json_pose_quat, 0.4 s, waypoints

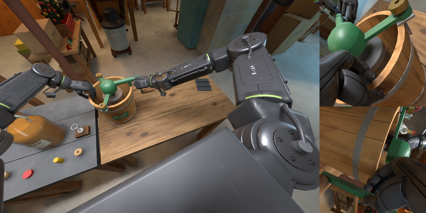R 586 -129 248, 84 -8 -53, 7 100 -3, 4, tips 12 30 104, 20 47 105, 5 46 106, -9 36 47, -18 35 43. L 619 148 228, 0 0 -100, 8 100 0, 6, tips 13 -29 104, 18 -47 105, 5 -48 105, -10 -51 102, -22 -52 91. Base. Camera 119 -33 692, 50 -24 -83, -44 -90 0
{"right": {"position": [0.586, -0.129, 0.248], "rotation": [0.484, 0.025, 0.874, -0.030], "gripper": 0.004, "thumb": [0.012, 0.030, 0.104], "index": [0.020, 0.047, 0.105], "middle": [0.005, 0.046, 0.106], "ring": [-0.009, 0.036, 0.047], "little": [-0.018, 0.035, 0.043]}, "left": {"position": [0.619, 0.148, 0.228], "rotation": [0.000, -0.041, -0.999, 0.000], "gripper": 0.006, "thumb": [0.013, -0.029, 0.104], "index": [0.018, -0.047, 0.105], "middle": [0.005, -0.048, 0.105], "ring": [-0.010, -0.051, 0.102], "little": [-0.022, -0.052, 0.091]}, "base": [0.000, 0.000, 0.000]}

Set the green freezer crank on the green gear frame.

{"right": {"position": [0.587, -0.121, 0.250], "rotation": [0.484, 0.024, 0.874, -0.031], "gripper": 0.000, "thumb": [0.016, 0.067, 0.082], "index": [0.016, 0.029, 0.096], "middle": [0.003, 0.027, 0.094]}, "left": {"position": [0.618, 0.149, 0.228], "rotation": [0.000, -0.038, -0.999, -0.001], "gripper": 0.000, "thumb": [0.016, -0.064, 0.084], "index": [0.016, -0.029, 0.096], "middle": [0.004, -0.036, 0.100], "ring": [-0.010, -0.045, 0.100], "little": [-0.022, -0.049, 0.091]}}
